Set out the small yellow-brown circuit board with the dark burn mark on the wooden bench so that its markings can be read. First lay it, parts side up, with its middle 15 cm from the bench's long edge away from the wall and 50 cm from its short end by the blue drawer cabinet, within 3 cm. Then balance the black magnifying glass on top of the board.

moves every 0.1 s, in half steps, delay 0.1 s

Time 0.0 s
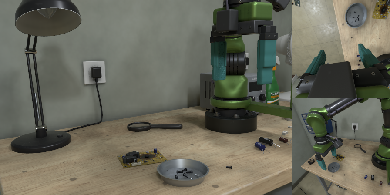C510 R544517381500600500449500586094e563442454

hold
R495502503
R485506511500502500500
R471512522500506500500
R454518532500508500500
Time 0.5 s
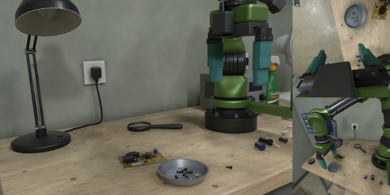C510 R541518383500600500450500586094e563442455

R438526545500508500500
R425532554500508500500
R415536559500510500500
R413538562500510500500
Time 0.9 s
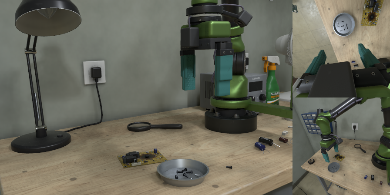C510 R529524391500600500454500589094e560441458

R414538564500508500500
R413538562500508500500
R414544561502508501500
R420554558502508501500
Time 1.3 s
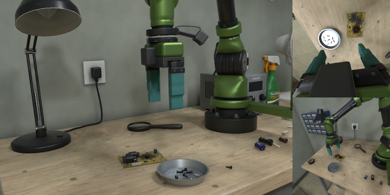C510 R508533406500600500461500592094e555442460

R432568550500508500500
R446584538500508500500
R464588527502510501500
R483580514500508503500
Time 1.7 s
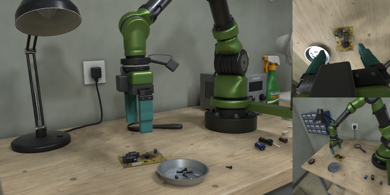C510 R494549416501600500467500594094e545446456

R493560505499506502500
R499540502
R500522500
R500508500
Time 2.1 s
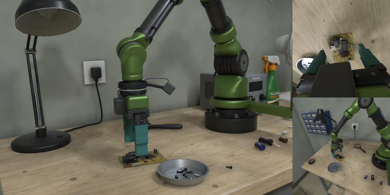C510 R493561418500600500471500596094e539451451

hold
hold
R500512500500502500500
R501522498
R503526500
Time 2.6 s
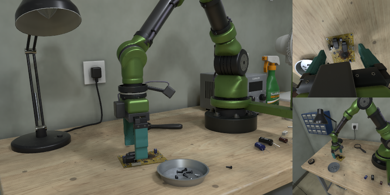C510 R493563418500600500472500596094e539452450

R500520500
R500512500
R500504500
hold
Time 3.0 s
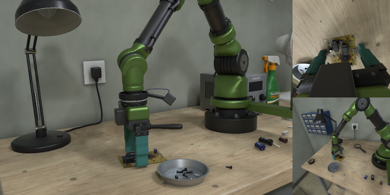C510 R493567417500600500472500596094e537453449

R500500500500500500474
hold
hold
hold
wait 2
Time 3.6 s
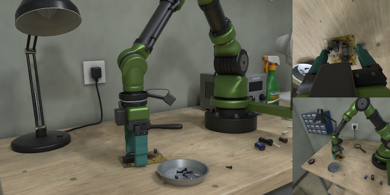C510 R493567417500600500472500596078e537453449

R500498500
R500492500
R500484500
R500474500
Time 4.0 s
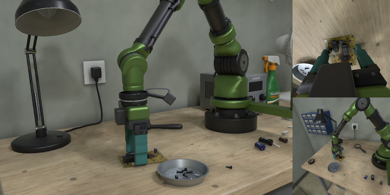C510 R493566417500600500472500596077e537453449

R500466500
R500470500
R500480500
R498488499
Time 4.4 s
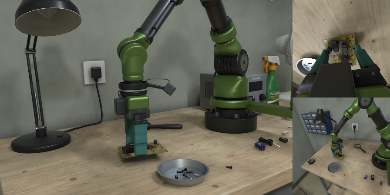C510 R493560417500600500472500596077e540451451

R500496500
hold
hold
R512496502
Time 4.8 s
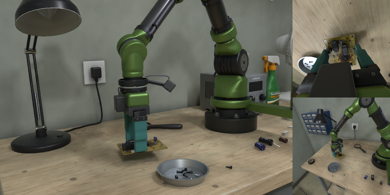C510 R493559417500600500472500596077e540450452

R527492502
R551490504
R573490507
R592492510
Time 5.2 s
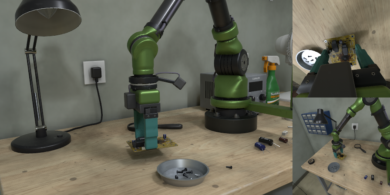C510 R501557418500600500472500596077e544447454

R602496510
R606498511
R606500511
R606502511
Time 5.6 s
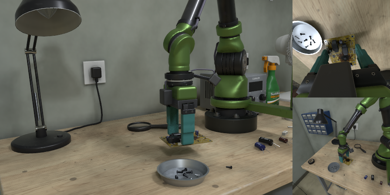C510 R523556421500600500472500596077e555442460

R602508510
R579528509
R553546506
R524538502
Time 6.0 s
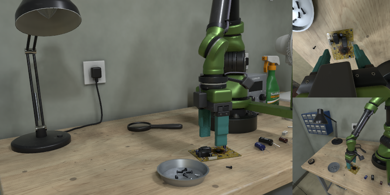C510 R542561423500600500472500596068e562439464

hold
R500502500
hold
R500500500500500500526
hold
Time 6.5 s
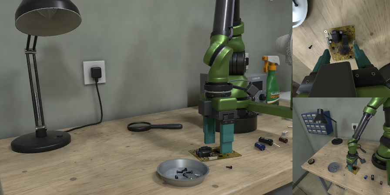C510 R544564423500600500472500596068e562441460

hold
hold
hold
hold
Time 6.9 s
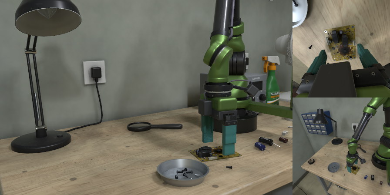C510 R544564423500600500472500596094e562441460

hold
R493500499
R486500498500502500500
R479504497
R476508498500502500500
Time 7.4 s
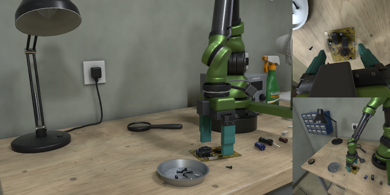C510 R543564423500600500472500596094e561441460

R483512499500502500500
R493514499
R497510500
hold
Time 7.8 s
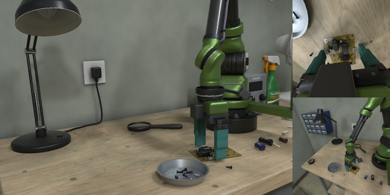C510 R539567422500600500473500596094e559442457

hold
R500500500500500500474
hold
hold
hold
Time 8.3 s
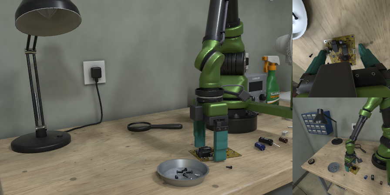C510 R539567422500600500473500596092e558442456

hold
hold
R500498500
R500492500
R500486500
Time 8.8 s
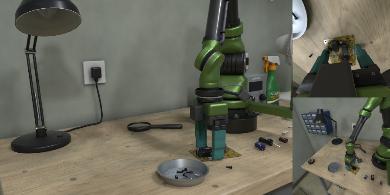C510 R539567422500600500473500596077e558442456

R500482500
R500482500
R500488500
hold
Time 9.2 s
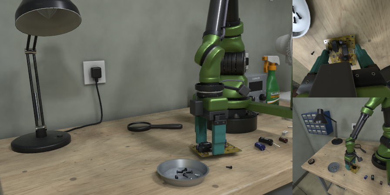C510 R539564422500600500473500596077e560441460

hold
R508498499
R517498501
R524504502
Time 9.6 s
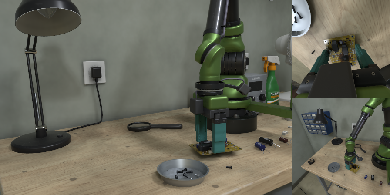C510 R540563422500600500473500596077e560441460

R526512501
R517516501
R507516501
R503512500
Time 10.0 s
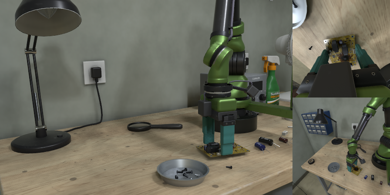C510 R544565423500600500473500596077e561441459

R500508500499500502517
hold
hold
hold
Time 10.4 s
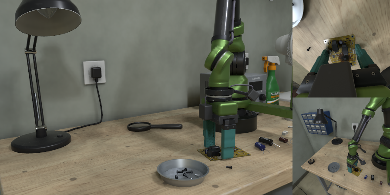C510 R545567423500600500473500596077e561442457

hold
hold
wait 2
R500488500
R499474502
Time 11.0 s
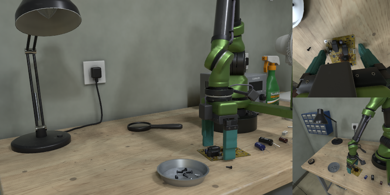C510 R545567423499600500473500596094e561442458

R493454505
R484440515501504498500
R459450539501508498500
R434472562500512500500
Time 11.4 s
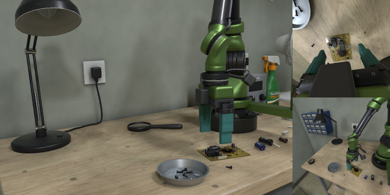C510 R542556425500600500475500597094e564438467

R424490577500516500500
R420498582500516500500
R422500586501516498500
R423502587503516500500
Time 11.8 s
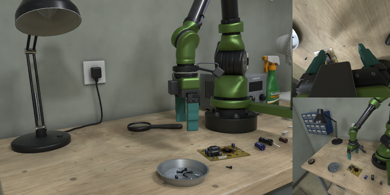C510 R525554442500600499486501599094e563437475

R426502590502516501500
R429502592502516501500
R432502595502516501500
R436502597502516501500
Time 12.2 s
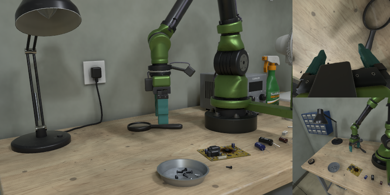C510 R509554461501600499498501600094e559438476

R439502600503518500500
R442506595503518500500
R454520579502516501500
R466532558500514500500
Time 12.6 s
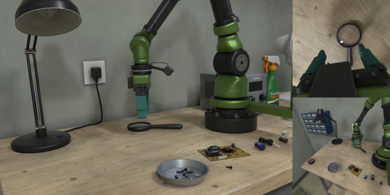C510 R498554480501600500510500600094e550440476

R481534531500508500500
R494528510502504501500
R500516503
hold
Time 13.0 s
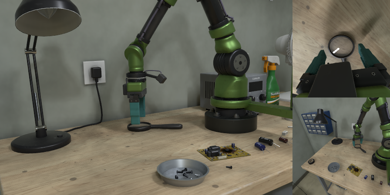C510 R493561488501600500517500599094e540443475

hold
hold
R500506497
R501514496
R503520497
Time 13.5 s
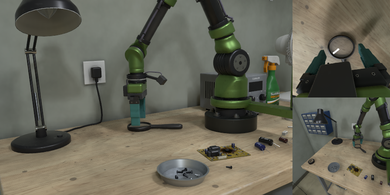C510 R493562488500600500517500599094e540443474

R503522500
R503518500
R500514500
hold
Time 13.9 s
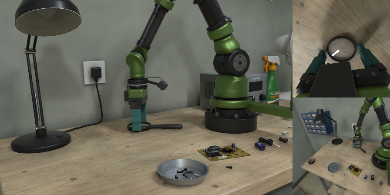C510 R494566487501600500517500599094e536445474

hold
R500500500
R500500500500500500478
hold
hold
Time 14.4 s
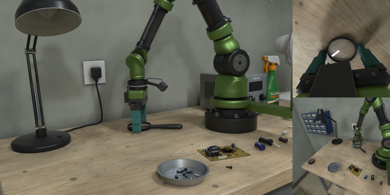C510 R494567487501600500517500599094e535445474

hold
hold
hold
R500496500
R500488500
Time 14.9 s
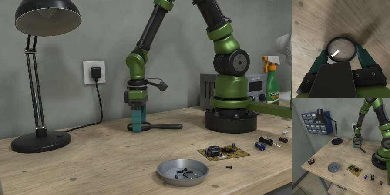C510 R494567487501600500517500599082e535445474

R500476500
R500464500
R500464500
R500472500
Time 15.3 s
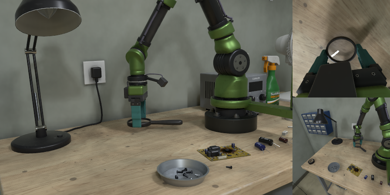C510 R494562487500600500517500599082e540443474

R500482500
hold
hold
hold
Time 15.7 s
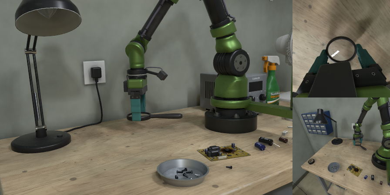C510 R494558487500600500517500599082e543442475

R505496491500494500500
R514490478500490500500
R525486461500484500500
R534484445500478500500
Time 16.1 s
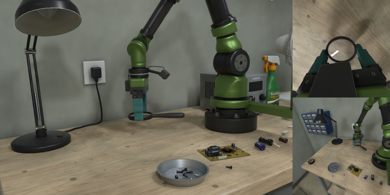C510 R496557484500600500512500599082e545441475

R545488428500476500500
R552494418500476500500
R554498415500476500500
R554500415498476499500
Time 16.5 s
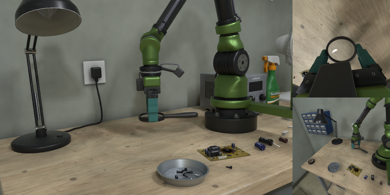C510 R506555468499600501494499600082e555438476

R553500413498474499500
R554500412498476499500
R555500413498476499500
R555500413498476499500
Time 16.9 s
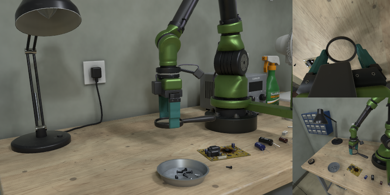C510 R518555449500600500475500597082e560438475

R553500413500476500500
R553500413500476500500
R553502413498476499500
R550508419498478499500
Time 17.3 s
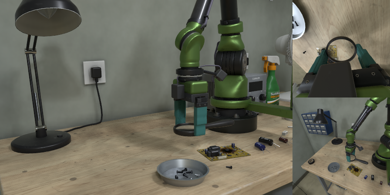C510 R530555430499600501458499591082e561438470

R538524440498486499500
R521538463498494499500e492516448
R509536484
R501526496
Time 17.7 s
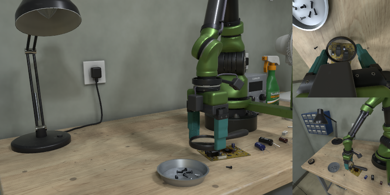C510 R537561419500600500450500586082e560441460

R500514500
R500506500
hold
hold
R500500500
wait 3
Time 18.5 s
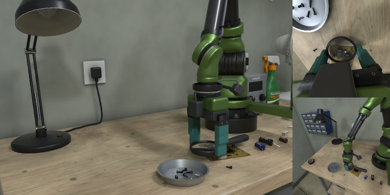C510 R537563419500600500450500587082e559442457

R500500500500500500512
hold
hold
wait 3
R500498500
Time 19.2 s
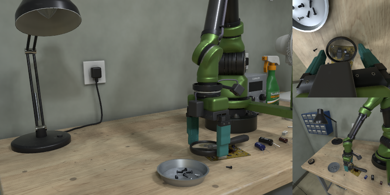C510 R537563419500600500450500587094e559442457

R500490500
R499478502
R500464500
R503446503
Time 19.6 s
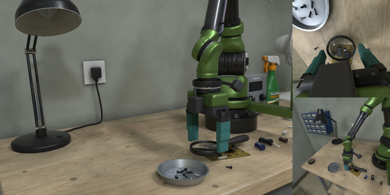C510 R537560419500600500450500587094e560441459

R505428510
R509422518
R513430524
R512446526
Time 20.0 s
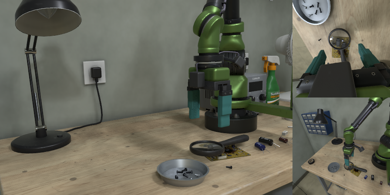C510 R538545422500600499450500587094e565437472

R510464522
R507480514
R503492505
hold
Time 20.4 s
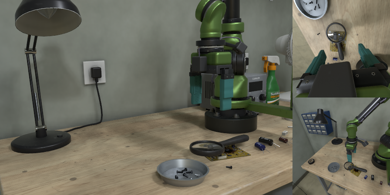C510 R540538426500600499450500587094e569436483

hold
hold
hold
hold
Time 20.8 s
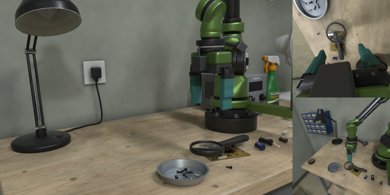C510 R540538426500600500450500587094e569436483

hold
hold
hold
hold
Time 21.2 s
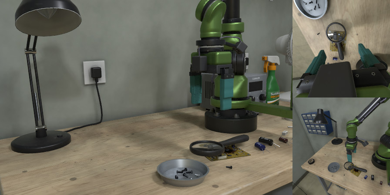C510 R540538426500600500450500587094e569436483

done
